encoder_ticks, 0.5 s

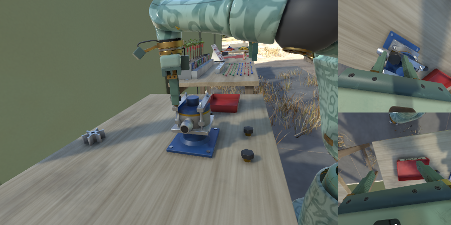R joints 146 58 -93 123 -103 130 -159, 399 -244 214, 0 0 -100, 0 100 0, 110. L joints 128 26 -100 60 -115 123 3, 653 219 164, 0 -1 -100, 19 -98 1, 41. Torso joints 165. Base. Camera 517 686 309, 30 -88 -36, -95 -28 -11
3714,2711,991,3448,878,3530,242,110,3508,2348,912,2736,734,3442,2078,41,165,0,0,2048

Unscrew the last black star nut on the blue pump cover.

3714,2711,991,3448,878,3530,242,110,3540,2339,842,2731,812,3397,1322,41,165,0,0,2048
